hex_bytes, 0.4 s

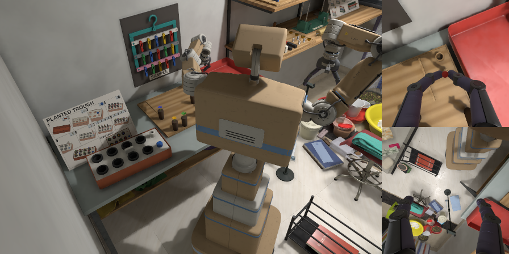R 569 748 1102, 0 100 0, -90 0 44, 126, tips 0 -74 146, 0 74 147. L 26 982 1699, -11 90 43, 97 0 25, 7, tips 0 12 146, 0 -12 146. Base. Camera 1127, -4 66 75, 100 5 0

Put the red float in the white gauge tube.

8008008008008008000008008008008008008008128077E3800800800FFF800800800800800800800800800
